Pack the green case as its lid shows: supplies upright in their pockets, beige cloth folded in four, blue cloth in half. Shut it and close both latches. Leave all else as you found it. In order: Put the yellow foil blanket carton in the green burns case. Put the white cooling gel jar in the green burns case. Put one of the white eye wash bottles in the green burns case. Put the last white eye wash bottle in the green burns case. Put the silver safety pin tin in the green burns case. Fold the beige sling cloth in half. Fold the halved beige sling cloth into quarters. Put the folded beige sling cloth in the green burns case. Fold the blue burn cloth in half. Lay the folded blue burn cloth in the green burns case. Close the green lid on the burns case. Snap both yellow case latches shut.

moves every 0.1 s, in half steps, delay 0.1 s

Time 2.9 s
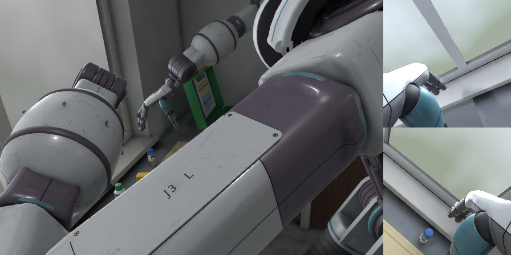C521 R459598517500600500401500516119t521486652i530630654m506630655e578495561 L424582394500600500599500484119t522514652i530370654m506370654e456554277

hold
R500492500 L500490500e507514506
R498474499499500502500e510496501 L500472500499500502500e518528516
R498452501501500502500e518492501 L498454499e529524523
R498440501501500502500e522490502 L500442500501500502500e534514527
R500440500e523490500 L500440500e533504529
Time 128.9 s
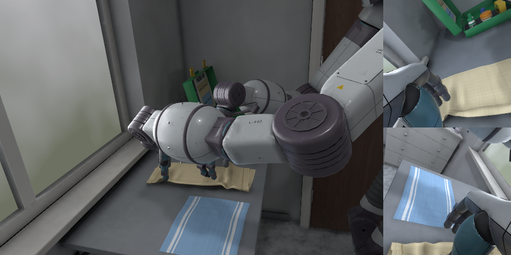C521 R511618459503600505431506428056t521520653i530597655m506596654e617592537 L465618469500600506505506400056t521480653i530403655m506404655e547553365

R483502549501538504500e519506512 L534504499498466499500
R485504545499538504500e520508510 L532504497498466499500
R485500545499538504500e509496528 L532502497498466499500
R485502545499538502500e508498521 L532502497498466499500
R485504545499538502500e512506501 L531504501498466499500
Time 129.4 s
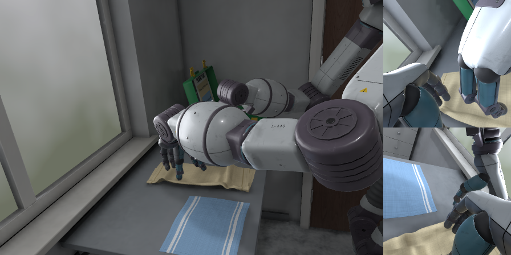C521 R507619473502600503408503461056t521520653i530597655m506596654e621592544 L475619468499600504539504408056t521480653i530403655m506404655e553552353

R485502545499538502500e510504501 L530502498498466499500
R485500545501538502500e501494519 L532502499498466499500
R484500547501538504500e499494516 L534504497498466499500
R484504547499538504500e505504497 L532504499496466499500
R485506545499538502500e507510483 L532506499496466499500
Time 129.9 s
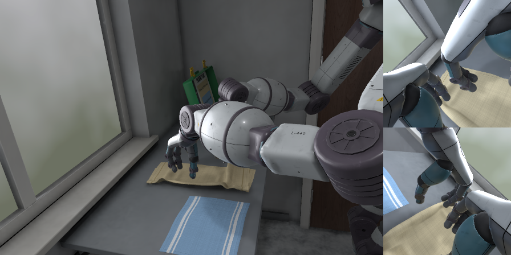C521 R502619486501600501400501496056t521520653i530597655m506596654e622592547 L483620467499600502567502425056t521480653i530403655m506404655e559556348

R486510542499536502500e506510481 L529512500498468499500
R489524530501528502500e509510484 L523528499498478499500
R492536519502516501500 L513534500498486499500
R498528508502508501500 L504526499
R499512502 L502510501
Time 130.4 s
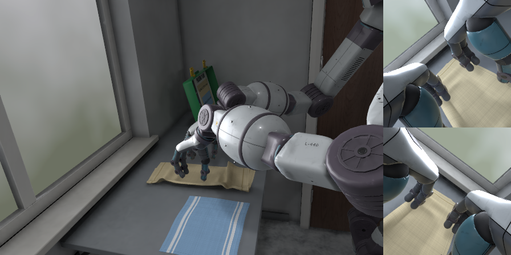C521 R499624495500600500403500523056t521520653i530597655m506596654e624594543 L490624467500600500583500444056t521480653i530403655m506404655e564563349

Le496494501
hold
hold
hold
hold
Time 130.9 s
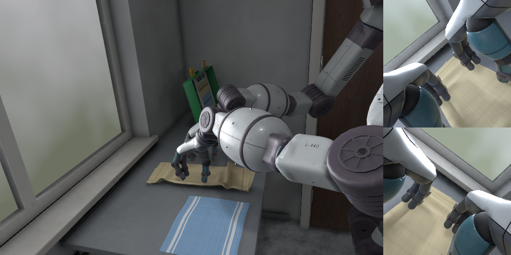C521 R499625495499600500403499524056t521520653i530597655m506596654e625595542 L490626467500600501583501444056t521480653i530403655m506404655e564563349

L498498499
L498498499
hold
hold
R499506502 L499506502
R499518504 L498520506
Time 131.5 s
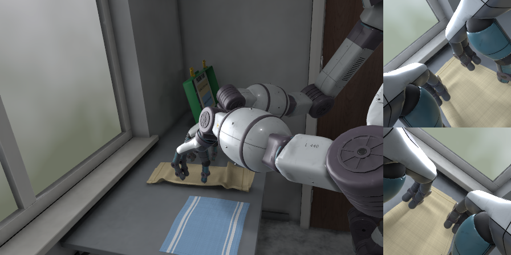C521 R499625495500600500403500524056t521520653i530597655m506596654e625595542 L489626467499600500583501444056t521480653i530403655m506404655e564563349

R498530506 L500530508
R498532506 L500534508498498499500
R498530506 L500532508
R499530504502498501500 L500530508
R499526504 L501528504
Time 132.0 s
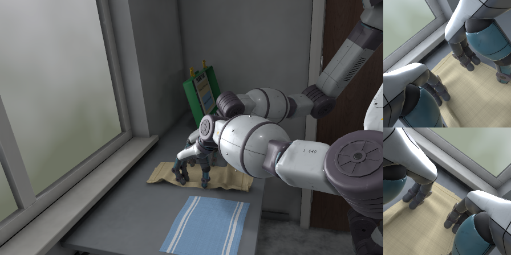C521 R498632497500600499403500524056t521520653i530597655m506596654e626595542 L489632469499600501583501444058t521482653i530404655m506404654e565566352

R499516504 L502522501
R498506499i500499500 L500516500t502497500
Ri500499500 L498512499i500502500m500501500
Lt502494500i500505500m500503500
L498510499t502492500i500506500
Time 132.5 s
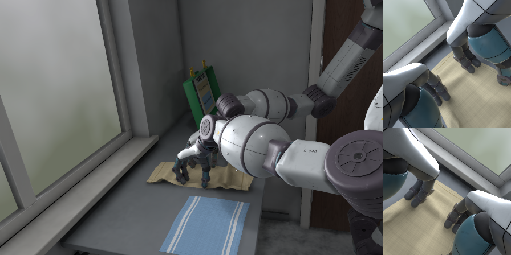C521 R499634497500600498403500523056t521520653i530597655m506596654e627595542 L489632469499600501583501444058t520482653i530404655m506404654e565566353

hold
Lt502494500m500502500
hold
Ri500499500 Lt501497500
Rt500503500i500497500m500498500 Lt501493500i500503500m500502500
R498506499503502503500t500505500i500495500m500496500 Lt502488499i500506499m500504499
Ri500495500m500496500 L498512501497496497500t502483497i500509498m500505499
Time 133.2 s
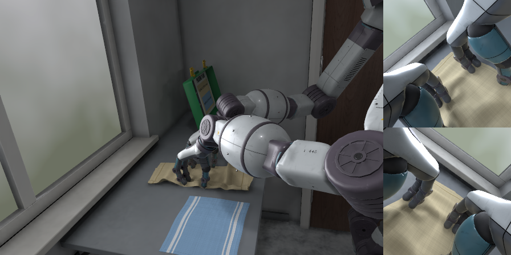C521 R499634497500600498403500523054t522521653i530595655m506595654e627596542 L489632469499600501583501444049t520479653i530410655m506409654e565566352

Rt500504500i500495500m500496500 Lt502483497i500508498m500506499
R498506499506500502500t500504500i500495500m500496500 L498510501499498498500t501487498i500506499
Rt500504500i500495500m500496500 Li500505500m500504500
Rt500504500i500495500m500496500 Lt500496500i500504500m500504500
Rt500504500i500495500m500496501 Lt500496499i500505499m500504500
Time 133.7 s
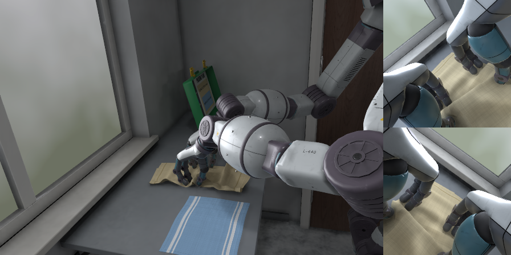C521 R498634497499600498403500523042t521526653i530587655m506588654e627596542 L489633470499600501583501444021t522460650i530420653m506416653e565567353

Rt500505500i500495500m500496501 Lt500495499i500505499m500504500
R500508500t500505500i500495500m500495500 Li500505499m500503500
Rt500506500i500495500m500495500 Lt500497500m500503500
Rt500506500i500495500m500495500 Lt500497500i500503500
Rt500507500i500495500m500495500 Li500503500m500502501
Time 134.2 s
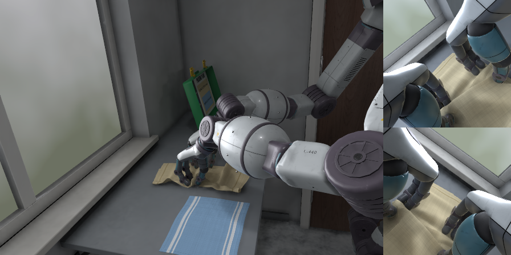C521 R498634497499600499403500523031t521529654i530580655m506581655e627596542 L489633469500600501583501444010t522454650i530426652m506423652e565567353

Rt500507500i500495500m500495500 Lt500497500i500503500m500502501
Rt500507499i500495500m500495500 Lt500497500i500503500m500502501
Rt500508499i500495500m500495500 Lt500497500i500503500m500502501
Rt500508499i500494500m500495500 Lt500497500i500503500m500502501
Ri500494500m500495500 Lt500497499i500503499m500502500
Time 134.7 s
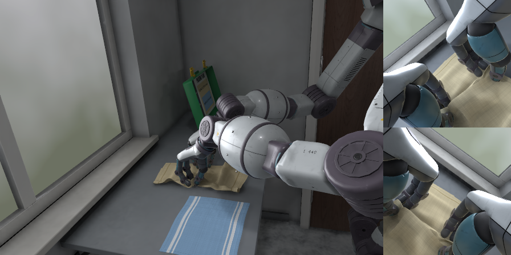C521 R498634497499600499403500523015t521538653i530572655m506573655e627596542 L489633469500600501583501444001t522450650i530430652m506427652e565567353

Rt501505500i500494500m500495500 L500508500t500496499i500503499m500502500
Rt500505500i500494500m500495500 Lm500502500
R500510500t500505500i500494499m500495500
R500510500t500505500i500494499m500495500 Li500504499
Rt500506500m500495500 L500508500t500496499m500501500
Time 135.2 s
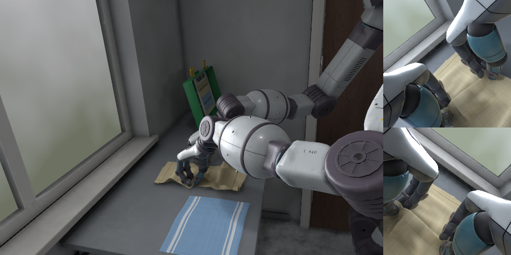C521 R498634497499600499403500523001t521543654i530563655m506566655e627596542 L489633469500600501583501444000t522450650i530430652m506430652e565567353

Rt500507500m500495500
R500508500t500506498i500496498m500498499 L500506500t500495499
R500502500t501513496i499491497m500496498 L500502500i499505499m500501500
R500492500t502519494i499487495m500494497 L499494502
R498480499506502502500t502520494i499486495m501493497 L499484502496496499500m500502500
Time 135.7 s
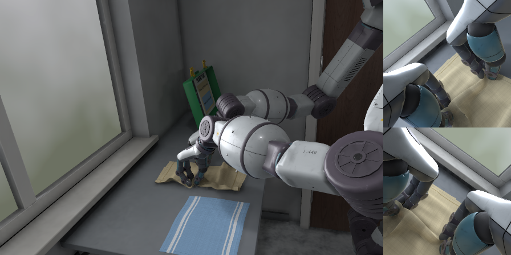C521 R498633497500600499403500523000t521545654i530564655m506563655e627596542 L489633469500600501583501444000t522450650i530430652m506430652e565567353

R499468498 L499474504496496499500t501494498i500506499
R499464496 L501472504m500502500
R499474498506502500500 L499480502494496498500t501493498i500506498
R499488496 L499490504t501492498i500507498m500502500
R501500498506502500500
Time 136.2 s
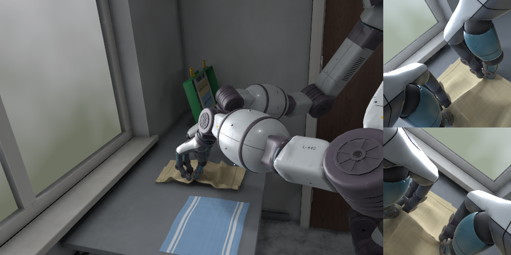C521 R498626497500600499403500523000t521545654i531563655m507559654e625595543 L489627470500600502583501444000t522450651i530431653m506432653e564565352

hold
Lt501491497i500508497m500503499
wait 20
L500500500
hold
hold
hold
hold
hold
hold
hold
hold
hold
hold
hold
hold
